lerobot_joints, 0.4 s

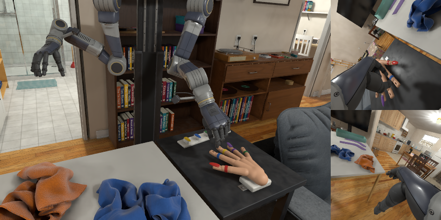R joints 17 -10 76 121 65 -98 -40, 226 -433 232, 36 15 -92, 87 -42 27, 96, tips 15 -12 123, 21 106 124, 4 106 125, -13 107 122, -28 104 102. L joints -47 26 47 74 -41 -56 14, 566 159 79, 1 25 -97, -99 -15 -5, 6, tips 15 -31 125, 15 -62 125, 7 -43 72, -10 -40 64, -22 -40 58. Torso joints 662. Base. Camera 1216 -168 510, -89 19 -41, 18 98 6
{"right_j1.pos": 17.1, "right_j2.pos": -9.6, "right_j3.pos": 75.9, "right_j4.pos": 121.4, "right_j5.pos": 64.7, "right_j6.pos": -97.5, "right_j7.pos": -40.3, "right_grip.pos": 100, "right_thumb_x.pos": 14.9, "right_thumb_y.pos": -12.0, "right_thumb_z.pos": 123.1, "right_index_x.pos": 21.1, "right_index_y.pos": 105.6, "right_index_z.pos": 124.2, "right_middle_x.pos": 3.9, "right_middle_y.pos": 106.3, "right_middle_z.pos": 125.3, "right_ring_x.pos": -12.5, "right_ring_y.pos": 106.7, "right_ring_z.pos": 121.6, "right_little_x.pos": -28.2, "right_little_y.pos": 104.3, "right_little_z.pos": 102.2, "left_j1.pos": -47.1, "left_j2.pos": 25.9, "left_j3.pos": 46.5, "left_j4.pos": 74.1, "left_j5.pos": -41.0, "left_j6.pos": -56.4, "left_j7.pos": 13.6, "left_grip.pos": 7, "left_thumb_x.pos": 15.1, "left_thumb_y.pos": -31.2, "left_thumb_z.pos": 124.6, "left_index_x.pos": 15.4, "left_index_y.pos": -62.0, "left_index_z.pos": 125.0, "left_middle_x.pos": 6.5, "left_middle_y.pos": -43.2, "left_middle_z.pos": 72.4, "left_ring_x.pos": -9.9, "left_ring_y.pos": -40.3, "left_ring_z.pos": 64.4, "left_little_x.pos": -21.9, "left_little_y.pos": -39.9, "left_little_z.pos": 57.9, "t1.pos": 662.1, "forward.pos": 0.0, "left.pos": 0.0, "turn_left.pos": 0.0}

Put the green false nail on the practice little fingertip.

{"right_j1.pos": 17.1, "right_j2.pos": -9.5, "right_j3.pos": 76.0, "right_j4.pos": 121.5, "right_j5.pos": 64.7, "right_j6.pos": -97.6, "right_j7.pos": -40.3, "right_grip.pos": 100, "right_thumb_x.pos": 14.9, "right_thumb_y.pos": -12.0, "right_thumb_z.pos": 123.1, "right_index_x.pos": 21.1, "right_index_y.pos": 105.6, "right_index_z.pos": 124.3, "right_middle_x.pos": 3.9, "right_middle_y.pos": 106.3, "right_middle_z.pos": 125.3, "right_ring_x.pos": -12.6, "right_ring_y.pos": 106.7, "right_ring_z.pos": 121.6, "right_little_x.pos": -28.2, "right_little_y.pos": 104.3, "right_little_z.pos": 102.2, "left_j1.pos": -54.7, "left_j2.pos": 30.3, "left_j3.pos": 50.6, "left_j4.pos": 72.1, "left_j5.pos": -63.6, "left_j6.pos": -81.6, "left_j7.pos": 55.3, "left_grip.pos": 7, "left_thumb_x.pos": 15.3, "left_thumb_y.pos": -31.3, "left_thumb_z.pos": 124.7, "left_index_x.pos": 14.9, "left_index_y.pos": -62.0, "left_index_z.pos": 125.0, "left_middle_x.pos": 6.5, "left_middle_y.pos": -44.0, "left_middle_z.pos": 74.3, "left_ring_x.pos": -9.9, "left_ring_y.pos": -40.1, "left_ring_z.pos": 65.9, "left_little_x.pos": -21.3, "left_little_y.pos": -38.8, "left_little_z.pos": 59.4, "t1.pos": 661.8, "forward.pos": 0.0, "left.pos": 0.0, "turn_left.pos": 0.0}
